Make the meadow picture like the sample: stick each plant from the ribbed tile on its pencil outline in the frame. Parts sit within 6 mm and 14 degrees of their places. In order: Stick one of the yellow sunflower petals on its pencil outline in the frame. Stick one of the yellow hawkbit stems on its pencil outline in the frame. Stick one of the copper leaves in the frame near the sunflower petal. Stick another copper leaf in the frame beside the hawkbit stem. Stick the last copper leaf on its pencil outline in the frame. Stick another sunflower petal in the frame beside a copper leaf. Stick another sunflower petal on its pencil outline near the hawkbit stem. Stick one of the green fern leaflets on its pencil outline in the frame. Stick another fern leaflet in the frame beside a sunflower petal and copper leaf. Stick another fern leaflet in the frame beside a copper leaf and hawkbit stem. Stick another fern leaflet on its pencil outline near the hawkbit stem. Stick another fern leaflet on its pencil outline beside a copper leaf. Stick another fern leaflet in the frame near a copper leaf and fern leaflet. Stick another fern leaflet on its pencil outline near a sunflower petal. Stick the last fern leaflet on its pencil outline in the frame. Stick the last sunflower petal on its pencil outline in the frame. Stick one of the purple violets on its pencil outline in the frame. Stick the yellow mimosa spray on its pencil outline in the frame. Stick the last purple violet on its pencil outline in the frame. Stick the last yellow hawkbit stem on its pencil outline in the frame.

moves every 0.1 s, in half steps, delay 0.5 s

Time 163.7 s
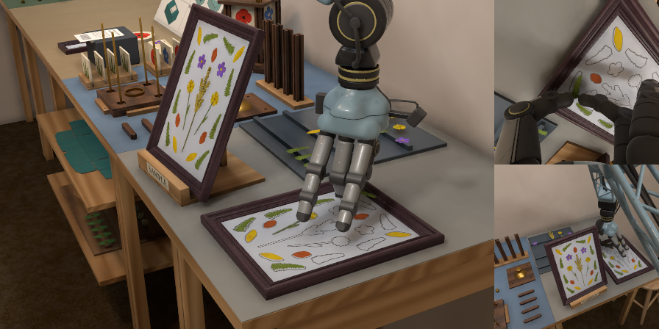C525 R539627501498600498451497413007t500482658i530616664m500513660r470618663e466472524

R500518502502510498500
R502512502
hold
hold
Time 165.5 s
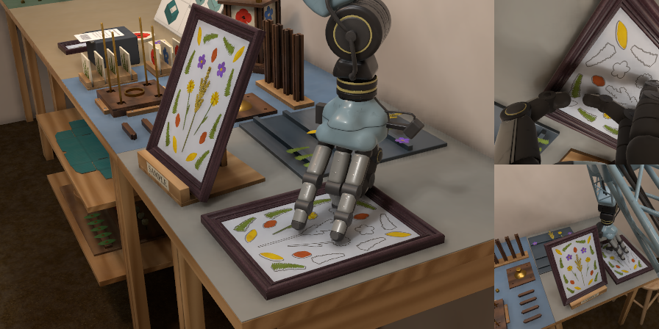C525 R540631502500600499446499416019t500478657i530619662m500521660r470624657e467474524

hold
Rt500501500i500505496
hold
Ri500506495
Ri500505496
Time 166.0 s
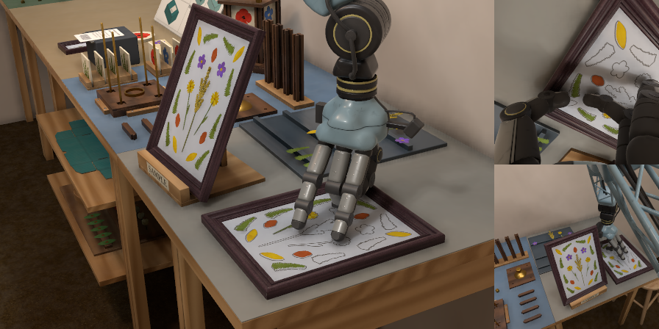C525 R540630502500600499446499416020t500477658i530616664m500521660r470624657e467474524

R497500496i500505496
R496502487
R492502479498500502500
R493500475i500502498
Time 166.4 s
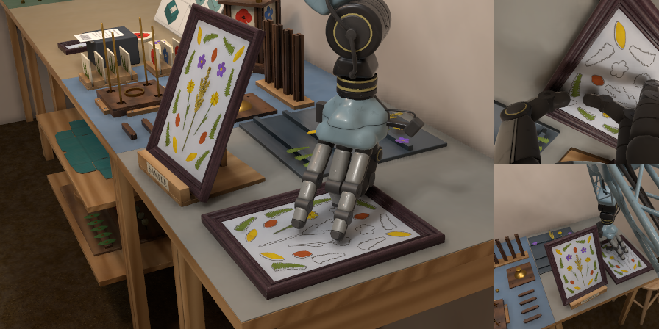C525 R540630502500600499446499416020t500477658i530620661m500521660r470624657e467474524

R494504481
R496508491
R500508498
R500506500t500499500
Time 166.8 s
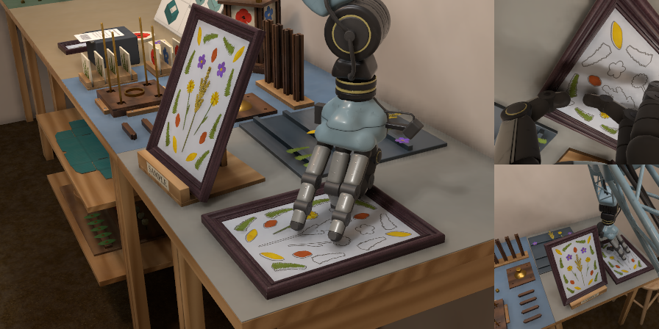C525 R539631499499600498446498416020t500478658i530623659m500521660r470624657e467474523

R500506500
hold
Rt500499502
R498500500t500498502
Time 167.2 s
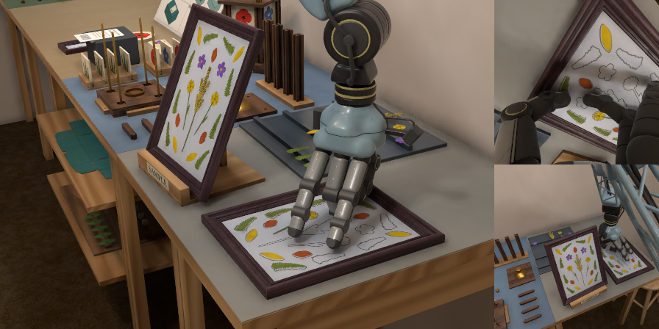C525 R538631497499600498446498416019t500478657i530623659m500521660r470624657e468474521

R498490502
R494478513498492500500t500498502
R487462531498480500500t500500501
R477458553496466501500t500501500
R469462573496450503500t500501499
R463470586494440503500
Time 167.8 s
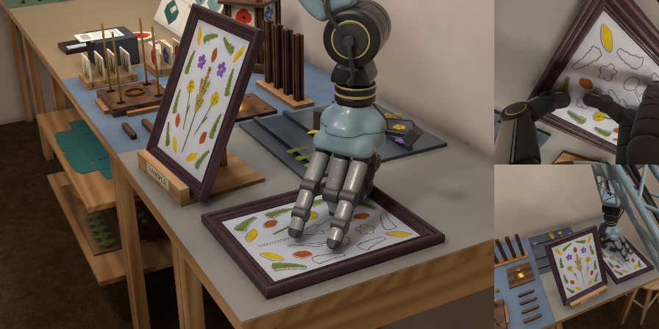C525 R538631497499600498446498416020t500478657i530623659m500521660r470624657e468473522

R461478588494436501500
R461484588494434501500
R461490588494436501500
R461498588496438499500
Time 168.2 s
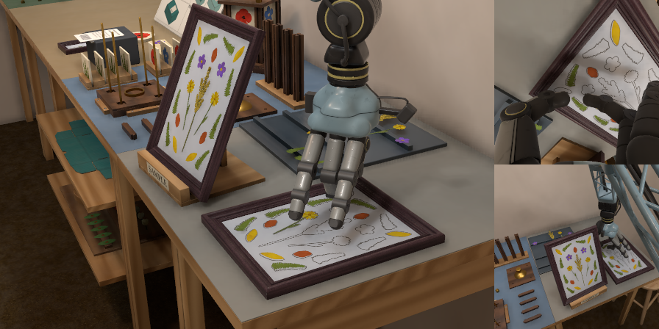C525 R534624505499600496464496407020t500477659i530623659m500521660r470624657e460466527

R461506588496442499500
R467514575496454499500
R476524557498468498500
R486526535500482500500
